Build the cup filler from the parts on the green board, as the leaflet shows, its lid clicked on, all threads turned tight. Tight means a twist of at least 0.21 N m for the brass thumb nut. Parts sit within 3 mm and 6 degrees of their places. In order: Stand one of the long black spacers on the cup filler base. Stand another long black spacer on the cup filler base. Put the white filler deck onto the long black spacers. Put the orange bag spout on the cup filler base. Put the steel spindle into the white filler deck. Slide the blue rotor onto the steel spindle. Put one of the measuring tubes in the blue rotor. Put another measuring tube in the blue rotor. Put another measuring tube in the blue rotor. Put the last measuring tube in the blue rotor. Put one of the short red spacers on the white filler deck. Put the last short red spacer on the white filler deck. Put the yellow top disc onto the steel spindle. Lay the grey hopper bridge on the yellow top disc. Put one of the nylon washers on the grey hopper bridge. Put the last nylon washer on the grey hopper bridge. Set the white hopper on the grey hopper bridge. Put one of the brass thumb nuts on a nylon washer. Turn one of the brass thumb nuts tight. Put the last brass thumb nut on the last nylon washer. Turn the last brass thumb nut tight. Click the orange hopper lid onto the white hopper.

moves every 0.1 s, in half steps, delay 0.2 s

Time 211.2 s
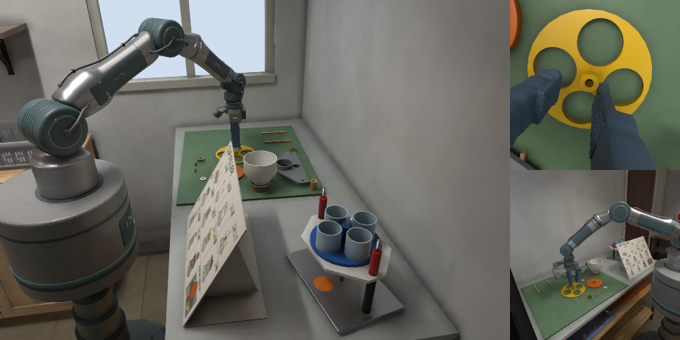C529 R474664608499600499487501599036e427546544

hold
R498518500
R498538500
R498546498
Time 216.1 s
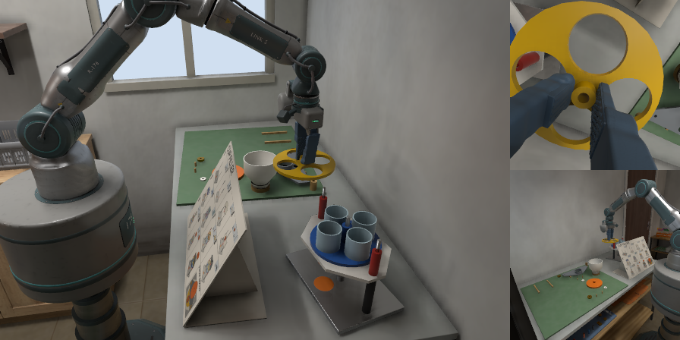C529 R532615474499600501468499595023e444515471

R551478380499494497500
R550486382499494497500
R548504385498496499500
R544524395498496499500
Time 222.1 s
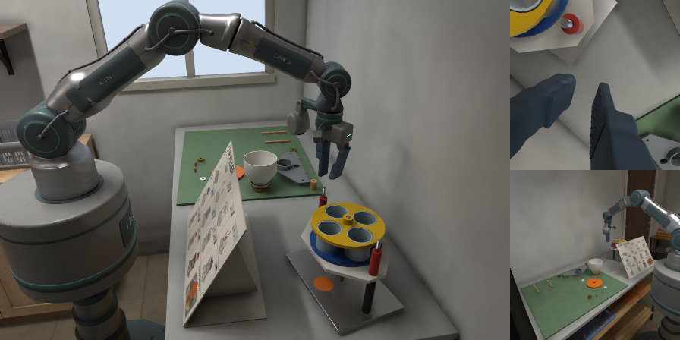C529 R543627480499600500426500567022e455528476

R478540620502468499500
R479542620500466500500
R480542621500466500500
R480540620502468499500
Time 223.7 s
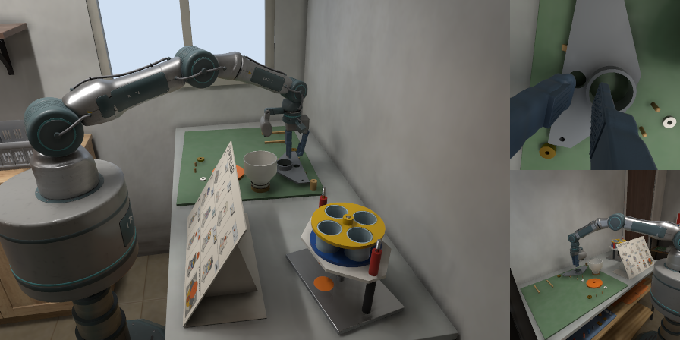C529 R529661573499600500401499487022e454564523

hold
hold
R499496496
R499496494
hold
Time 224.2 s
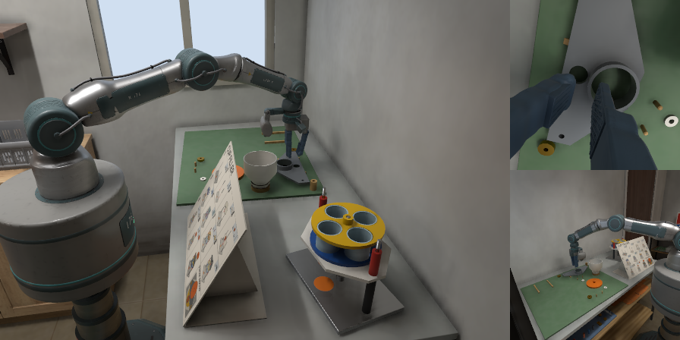C529 R529661573499600500401499486022e454564523

R497496494
R497496495
hold
R496500497
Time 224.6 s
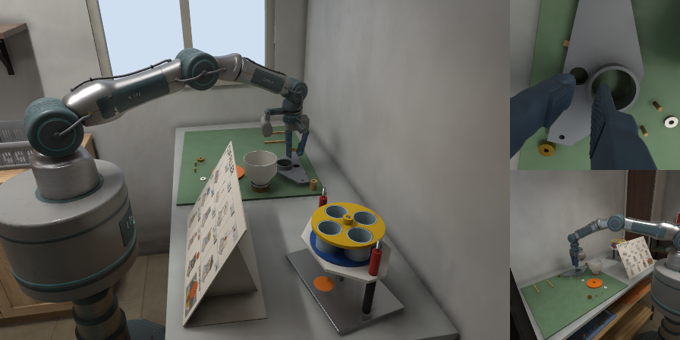C529 R529661572499600500401499486022e454563523

R496510497
R494522497
R494538497
R496548497
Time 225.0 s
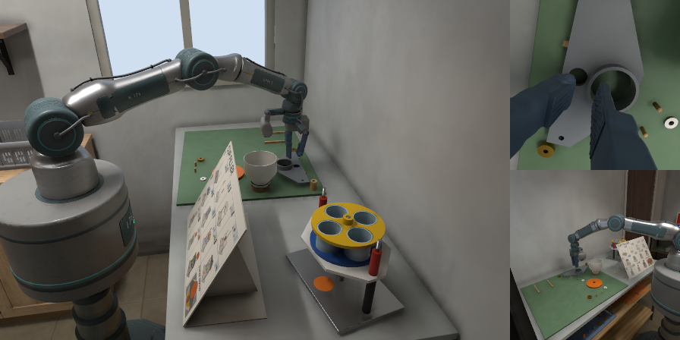C529 R529663572499600500401499486022e454564523

R498542498
R502524498
hold
hold
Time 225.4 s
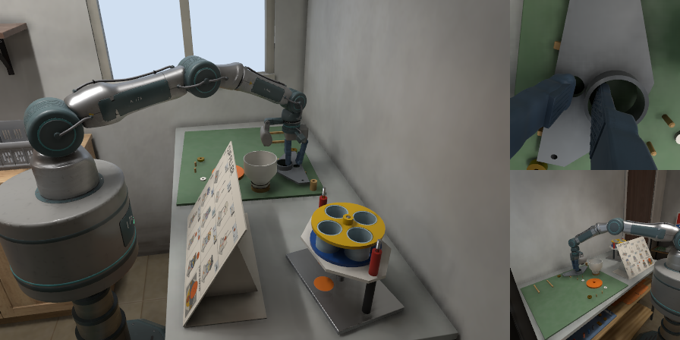C529 R529671572499600500401499486022e455570524

hold
R496498497500502500478
hold
hold
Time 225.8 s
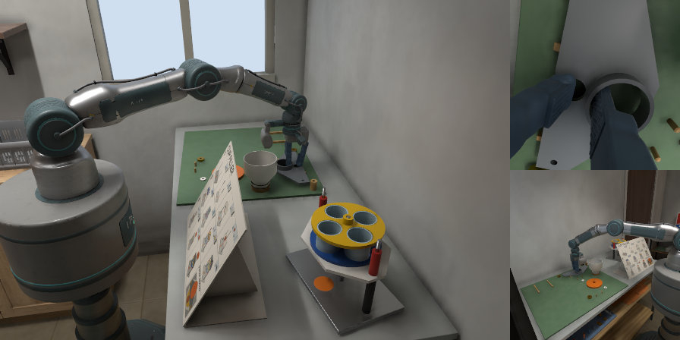C529 R529672572499600500401499487022e455571524

hold
hold
hold
hold
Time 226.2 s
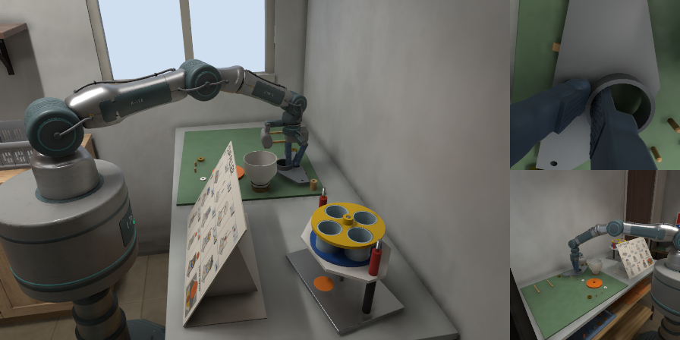C529 R529673573499600500401499487008e455572524

hold
R498486498
R498476498
R497460496
R497442492500502500500
R504416468500520500500
R510404437500542500500
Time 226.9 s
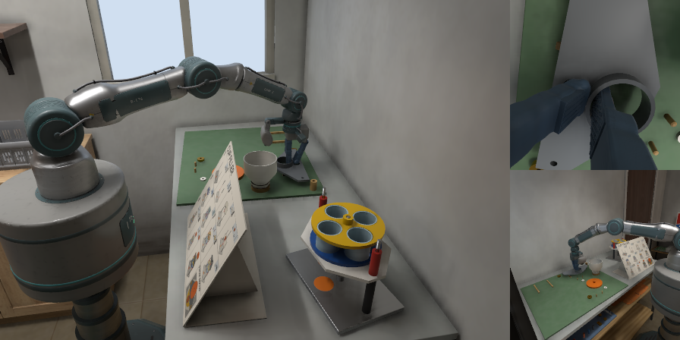C529 R529668572499600500401499487008e455566523

R515408405500564500500
R518422386500578500500
R520434378500586500500
R519438374500588500500
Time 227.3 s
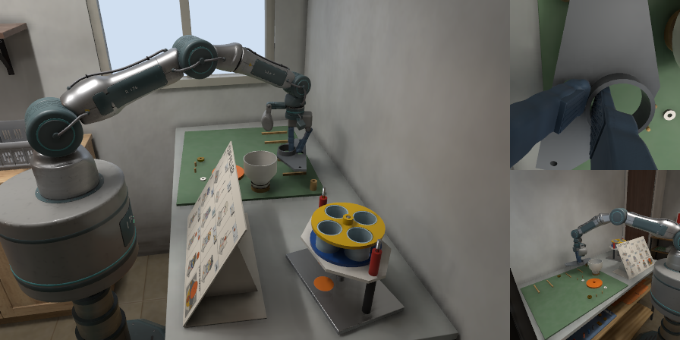C529 R532650558500600500403500523008e454547513

R519440374498588501500
R521440373498588501500
R523440374500588500500
R523440374500588500500
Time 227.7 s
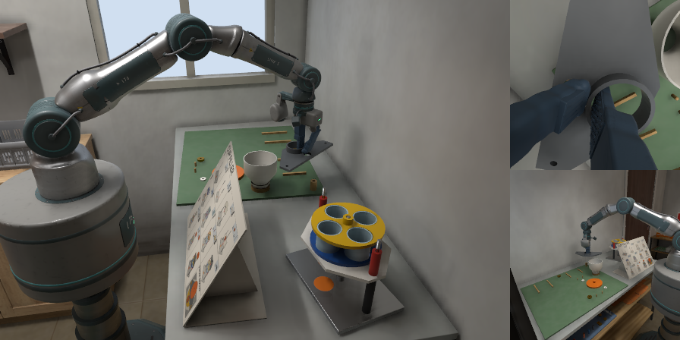C529 R536637532500600500436500577008e454534498

R521440375500586500500
R520442377500586500500
R519444384500582500500
R517450397498572500500
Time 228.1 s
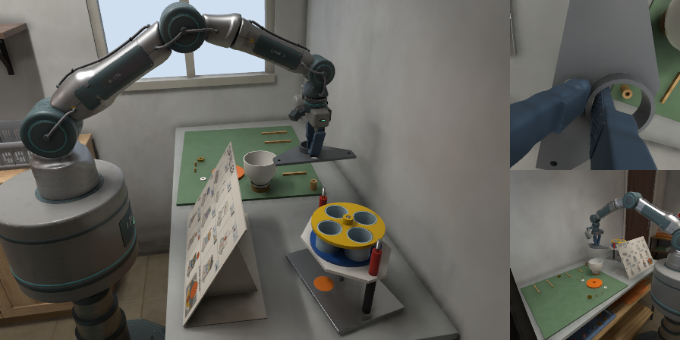C529 R542625506500600501495499600008e454528484

R511464425498552500500
R506478454498532501500
R502488480498516501500
hold
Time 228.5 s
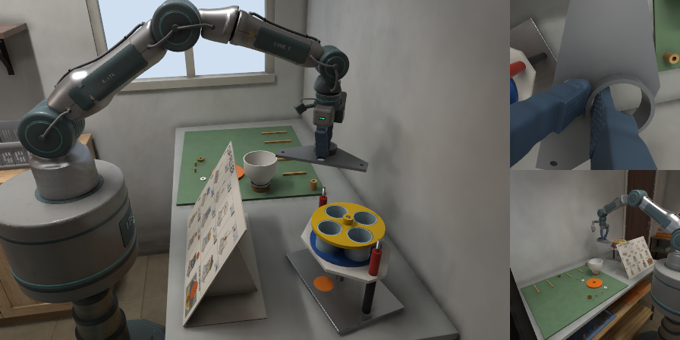C529 R545617487499600501541499591008e454527476

R496496502499500498500
hold
hold
hold
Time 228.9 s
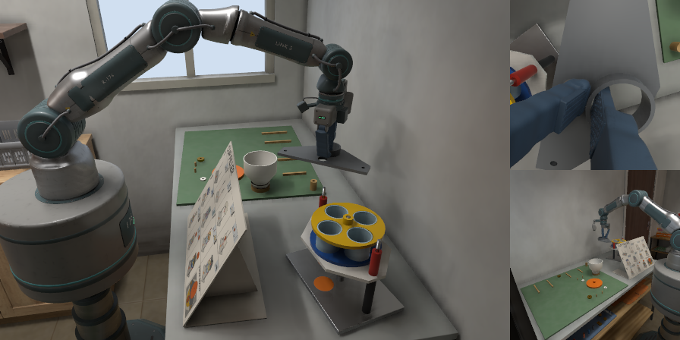C529 R546616485500600500545500589008e454526476

hold
R497498504
hold
hold
hold
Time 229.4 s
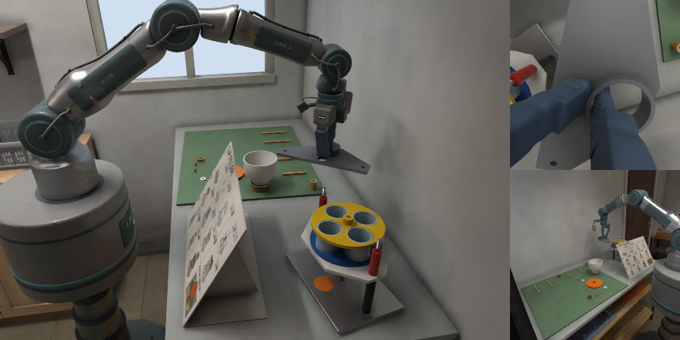C529 R546616485500600500545500590008e454526476

B500499500
B501491500
B502476500
B503461500
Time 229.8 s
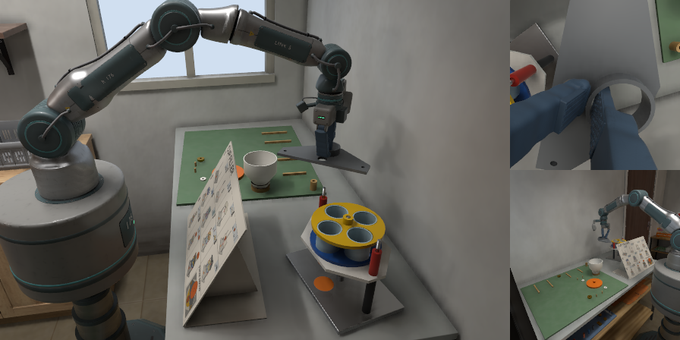C529 R546616485500600500545500590008e454526475

B503452500
B503452500
B503461501
B502476500
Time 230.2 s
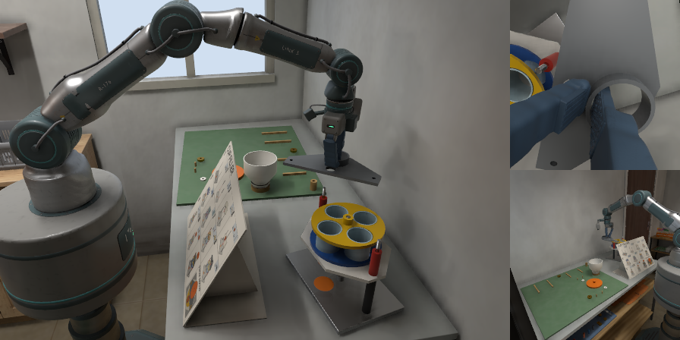C529 R550616466500600501545500589008e458526457

R496496511
hold
hold
hold
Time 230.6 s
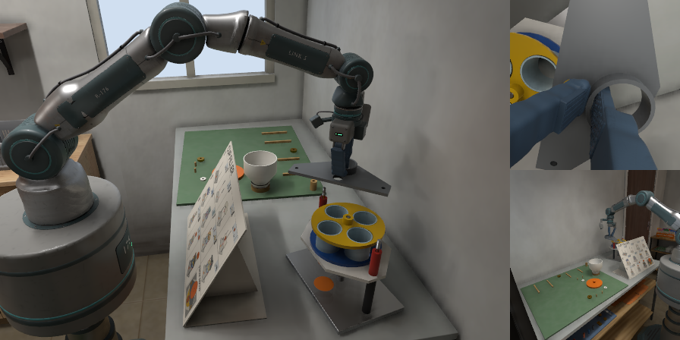C529 R552616461500600500544500590008e460526452

hold
hold
hold
R498494487500510500500
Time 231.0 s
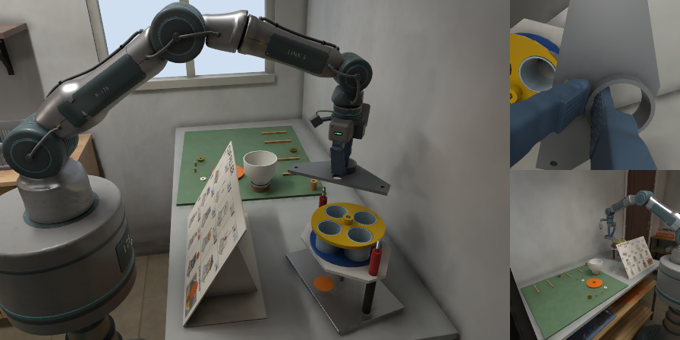C529 R552616461500600500545500590008e460526452

R503490470500522500500
R509484439500540500500
R515480415500558500500
R516484395500572500500
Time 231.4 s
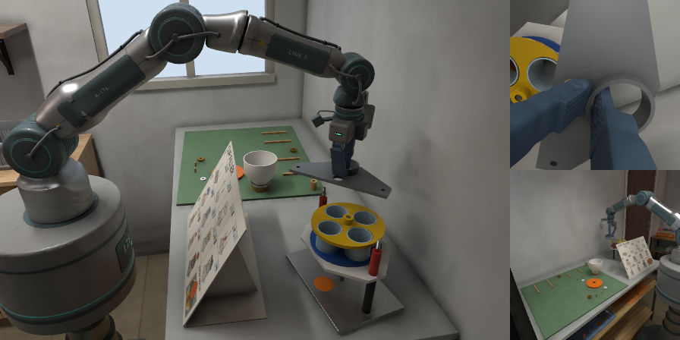C529 R553615455500600500558500581008e460527449

R518494392500576500500
R513516418500558500500
R506536455498532499500
R501530485498514499500
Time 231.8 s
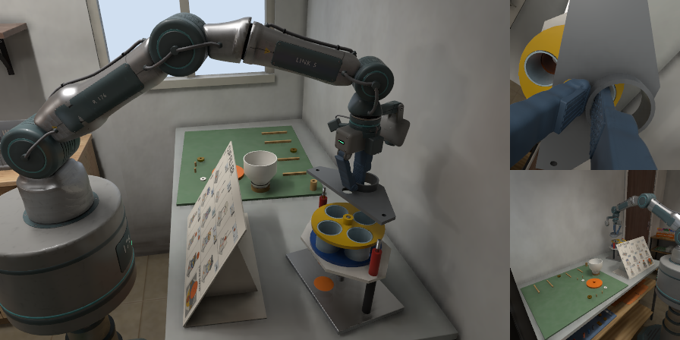C529 R557615434499600502590500543008e464532439

R496512498498504499500
hold
R497496503
hold
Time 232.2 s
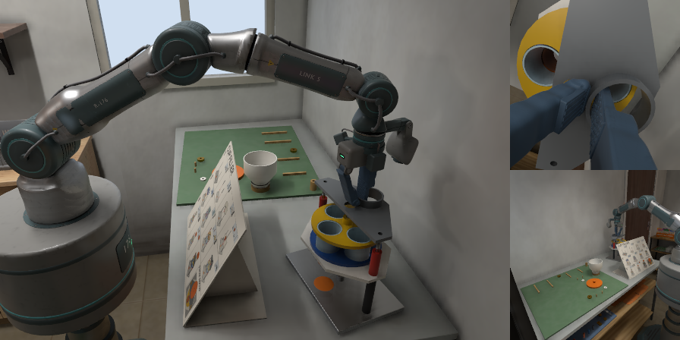C529 R557619432499600500593500538008e464533438

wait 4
R495496502
hold
hold
hold
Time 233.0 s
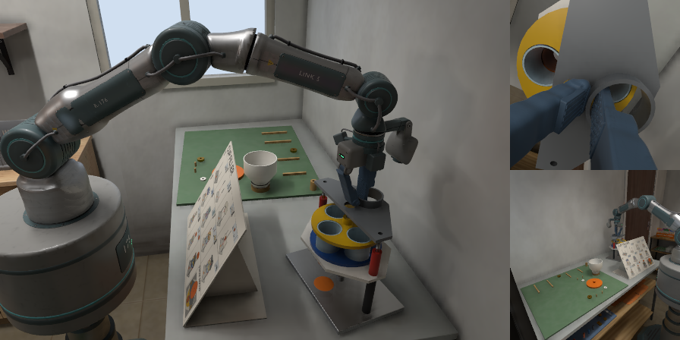C529 R557619432499600500592500538008e464533438

hold
R497498501
R497502501501500498500
R497504501501498498500
R497504501
R497504501
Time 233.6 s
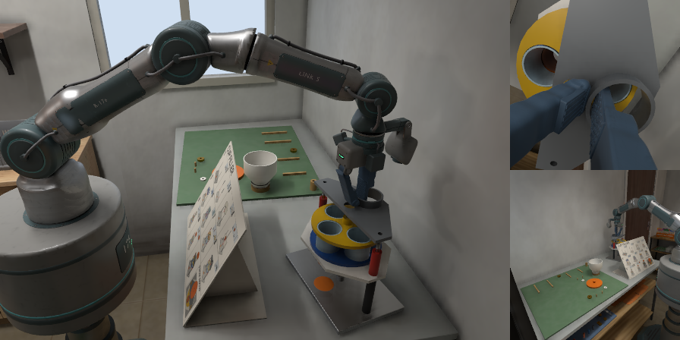C529 R557620432500600501592500538008e464533438

R497506501
R497506501
R497506501
R497506501
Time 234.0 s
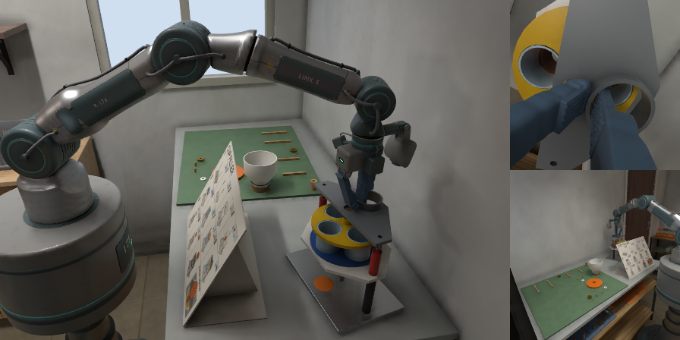C529 R557622432500600501592500539008e465534438

R497506501
R497506501
R497506501
R497506503
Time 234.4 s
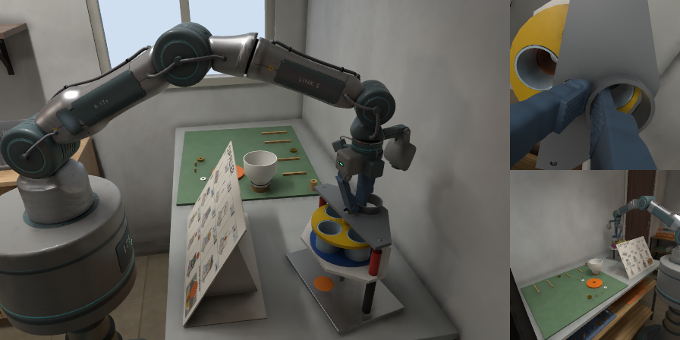C529 R557624432500600501592500539008e465535438

R495506502
R496506500
R497506501
hold
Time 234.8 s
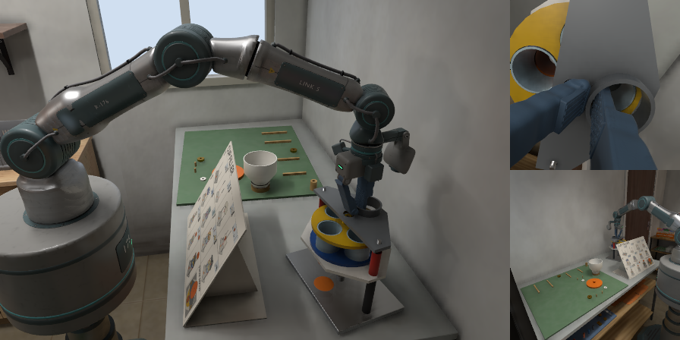C529 R557626432500600501592500539008e465535438

hold
hold
R496498500501500498510
hold
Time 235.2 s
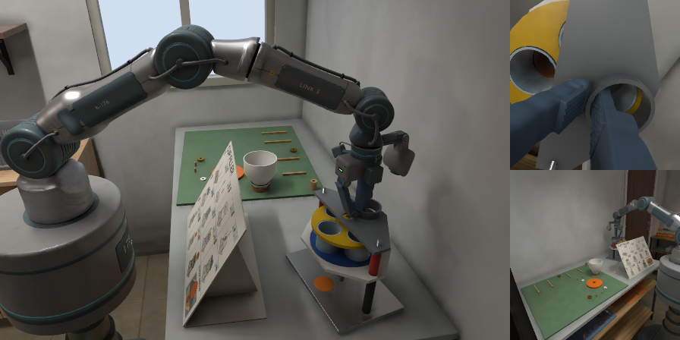C529 R557627432500600501592500539008e465535438

R497498501500500500500
R497498501500500500500
hold
hold
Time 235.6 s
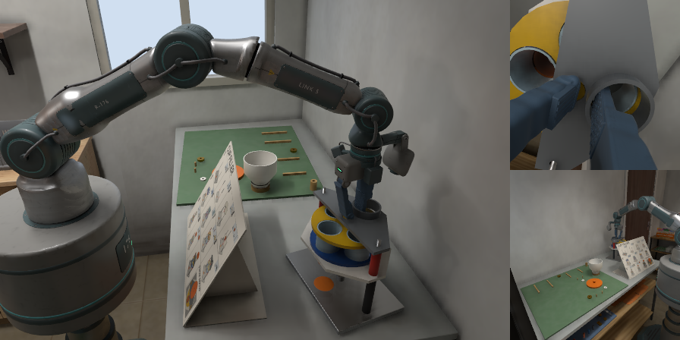C529 R558627432501600501592499539018e465535438

hold
hold
hold
R499496502
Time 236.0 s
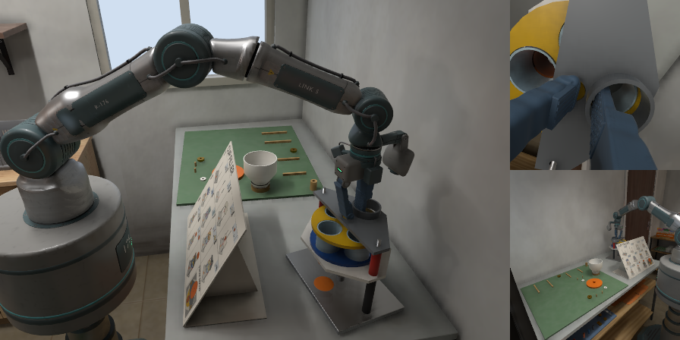C529 R557627432501600501592499539018e465535438

R501492503
R501482503
R498472504
R497466503
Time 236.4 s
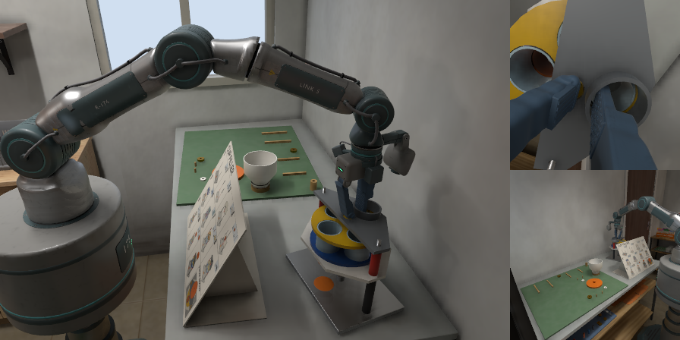C529 R558626432501600501592499539018e465535438

R497468501
R497478501
hold
hold
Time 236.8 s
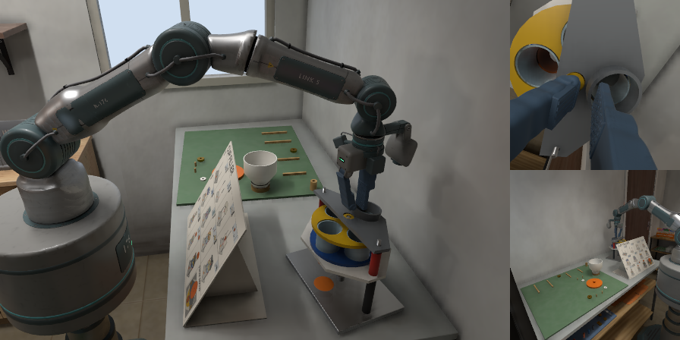C529 R558621432501600501592499539018e464534438

hold
R490494513500494500509
R479492530502486501500
R463488558504474500500
R449486582506464501500
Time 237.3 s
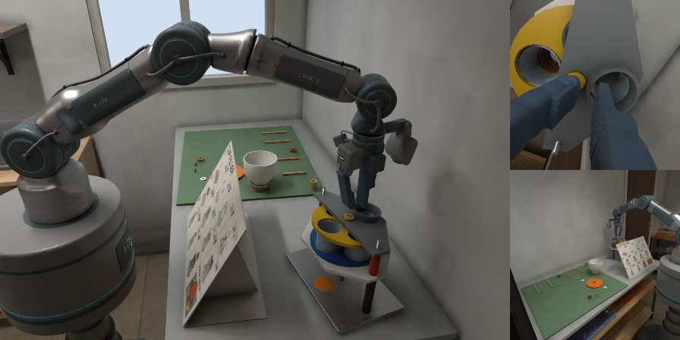C529 R557620434501600501591499542026e463531439

R443484594506458501500
R446486591505460503500
R457490568505468504500
R474492544504480504500
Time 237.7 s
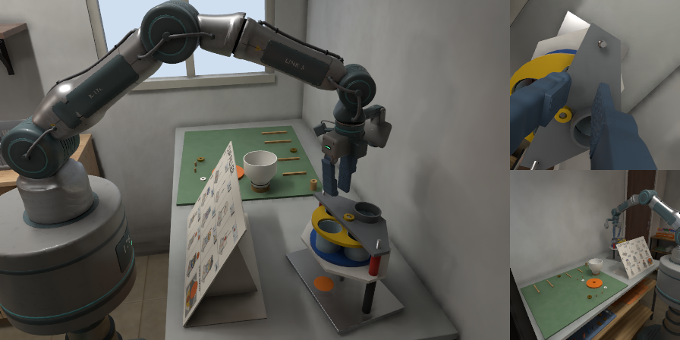C529 R547618450499600505577497564027e456521446

R486496520503490503500
R494498506
hold
hold
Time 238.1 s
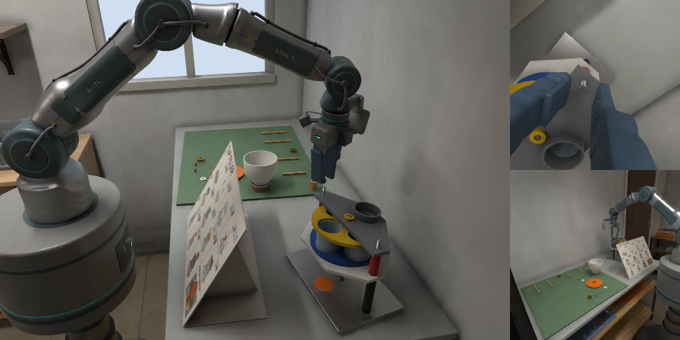C529 R543617459497600507568497573027e455520448

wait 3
R499498499
hold
hold
R497496500
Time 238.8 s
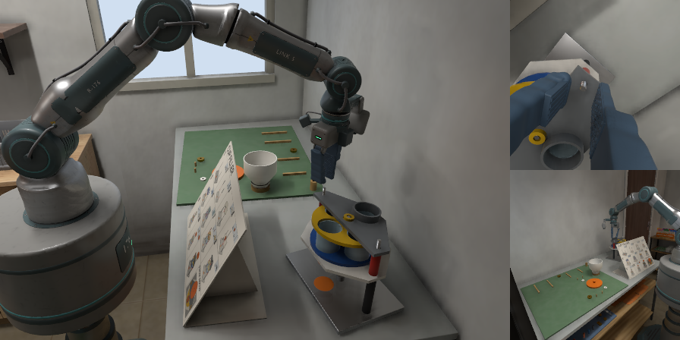C529 R543617458496600507568497573027e455520448

hold
B500504500
B500514500
B499529500
B499543500
B499553500
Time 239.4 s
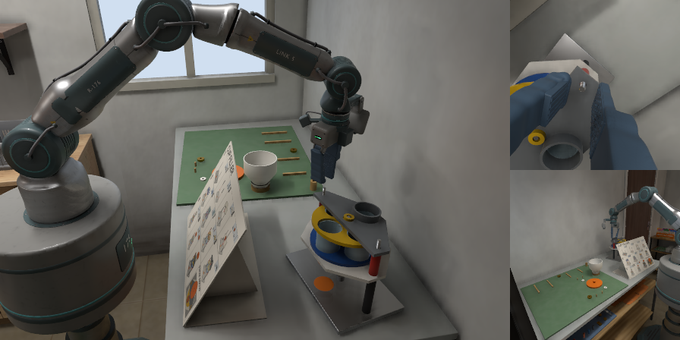C529 R542617461496600508568497573027e454520454

B499559500
B498560500
B498555500
B499546500
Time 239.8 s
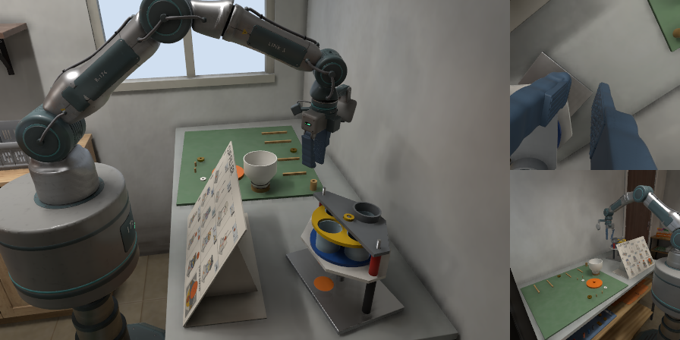C529 R538617484496600507568497573027e450520477

B499534500
B499519500
hold
hold
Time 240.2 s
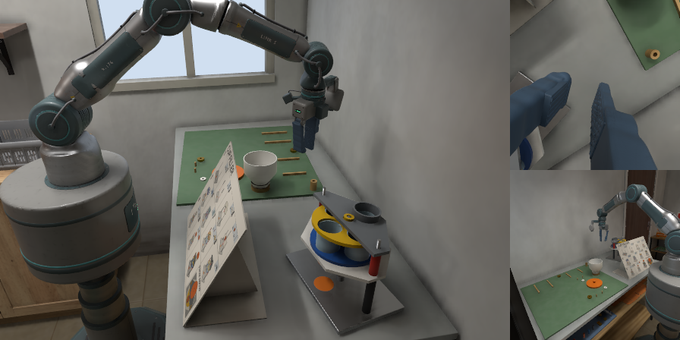C529 R534617502496600507568498573027e447520492

hold
hold
hold
hold
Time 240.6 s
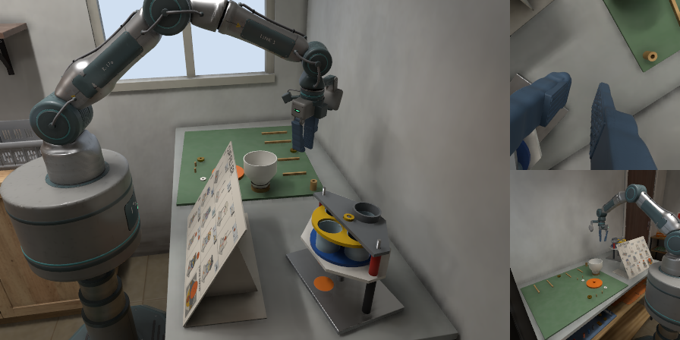C529 R534617502496600507568497573027e447520492

hold
R487502518501492501500
R473510541501482501500
R456520574504466502500
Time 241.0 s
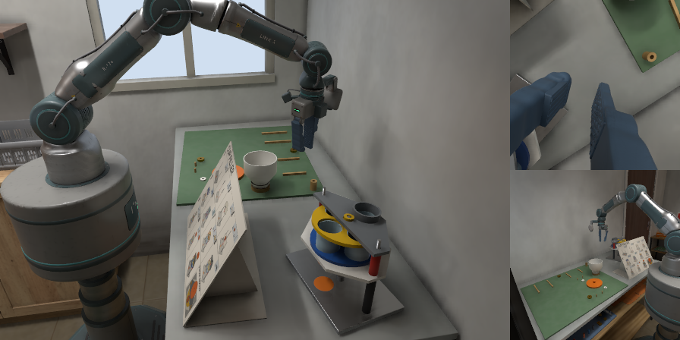C529 R534617502496600507568497573027e446520492

R440526598507454505500
R432530611507448507500
R430532616507448508500
R429532615506448508500
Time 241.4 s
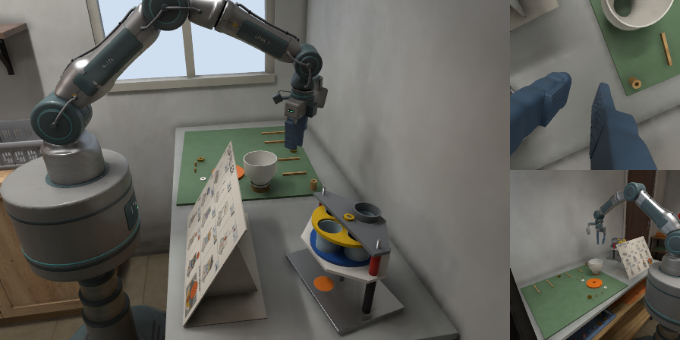C529 R524622518491599509546496589027e444518501

R429534615505448509500
R429536613504448509500
R431540610503448510500
R433550604502450508500
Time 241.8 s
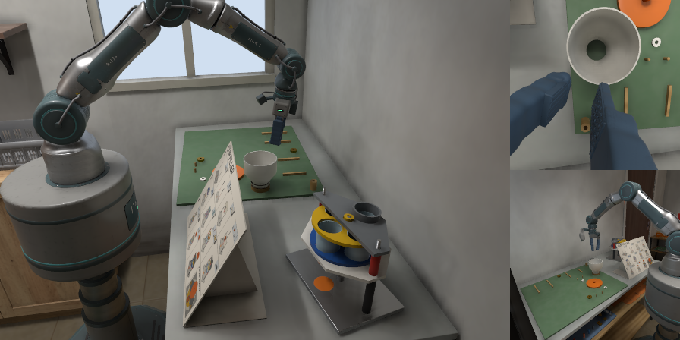C529 R510630543482598507509494599027e442520514

R437558602501452508500
R440570594501454508500
R446584583502460509500
R456600565502468507500
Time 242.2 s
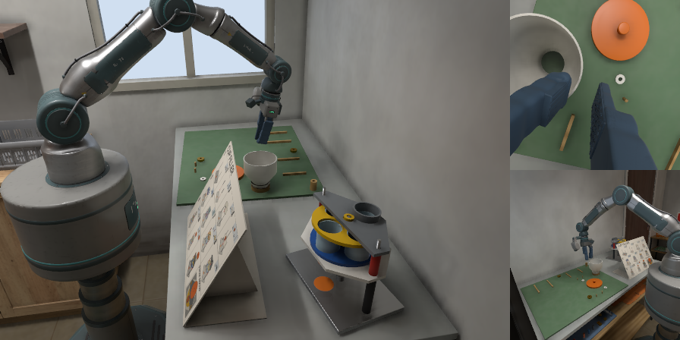C529 R496641565475597500473493596027e442528529

R469606547500476504500
R483588525
R493558508503496499500
R497526498
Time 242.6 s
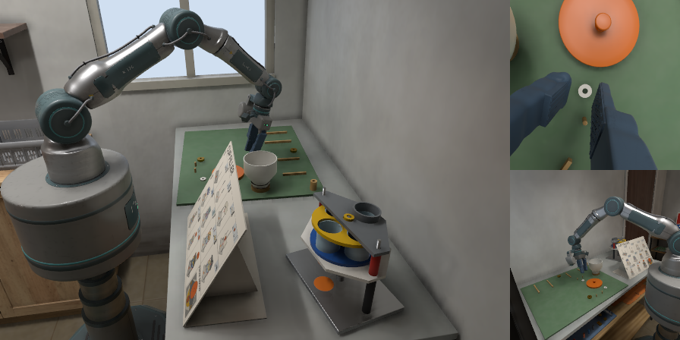C529 R488663578471595493453492588027e445543540

hold
hold
R500496500500500500500
hold
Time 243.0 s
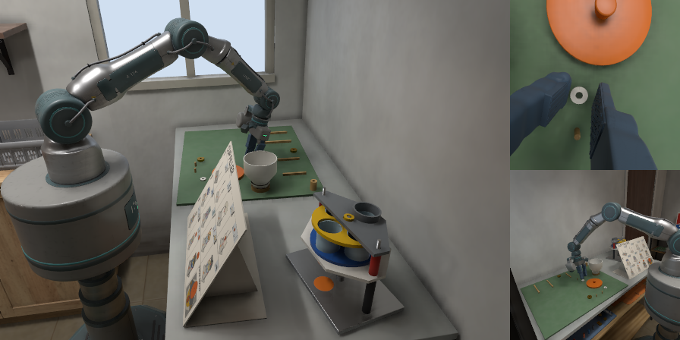C529 R488668579471596494452491587027e445545541

hold
hold
R498496496
R498504496
R499516497
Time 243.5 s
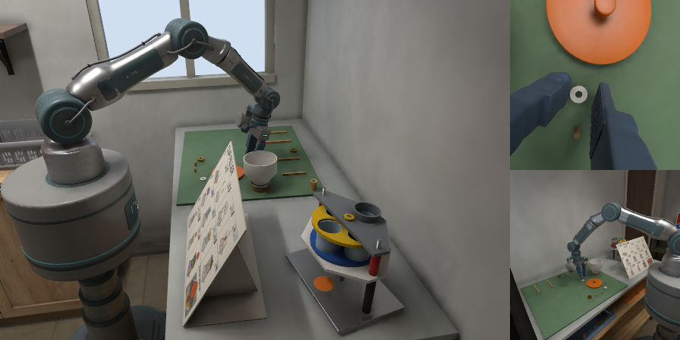C529 R488668579471596494452492587027e445545541

R499526497
R499528497
R499522497
hold
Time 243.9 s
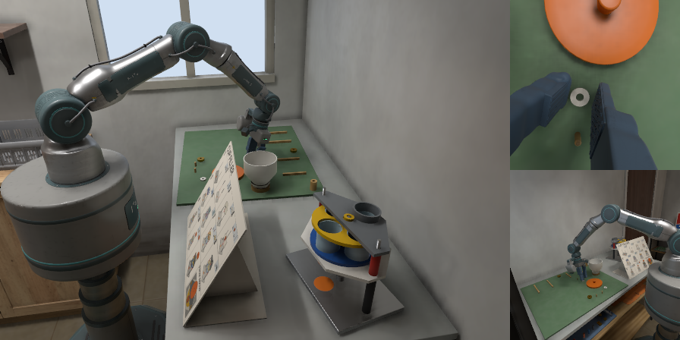C529 R488673579471596493452492587027e447549542

R499500495
R501498491500498500500
R504498486500494500500
R505498484500490500500
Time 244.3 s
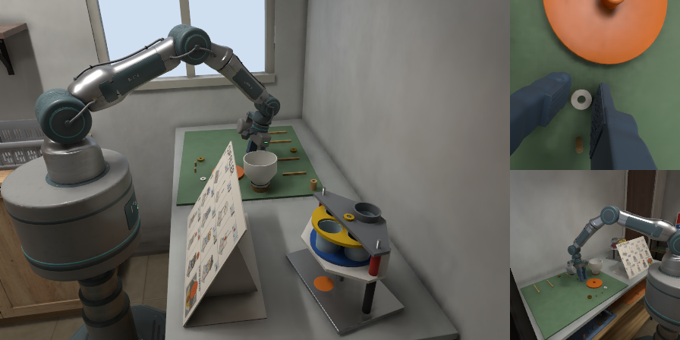C529 R488675578471596493452492587027e447550541

R506498483500486500500
R506498483500482500500
R509498480500478500500
R513498475500474500500
